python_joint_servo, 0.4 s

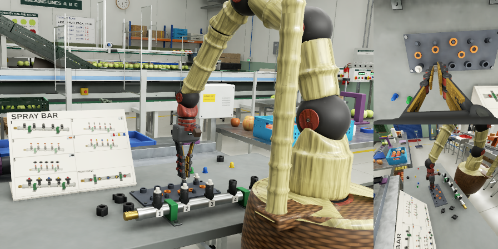R joints -9 17 37 93 0 34 9, 563 81 911, 0 0 -100, 1 100 0, 11. Torso joints 265. Base. Camera -601 763 1337, 85 -50 -18, -50 -87 4
arm.servo_j([-0.149, 0.292, 0.639, 1.617, 0.000, 0.591, 0.157])
arm.gripper.move(0.011)
torso.move(0.265)
base.move(0.000, 0.000, 0.000)

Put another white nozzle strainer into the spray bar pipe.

arm.servo_j([-0.149, 0.271, 0.629, 1.626, -0.001, 0.614, 0.158])
arm.gripper.move(0.007)
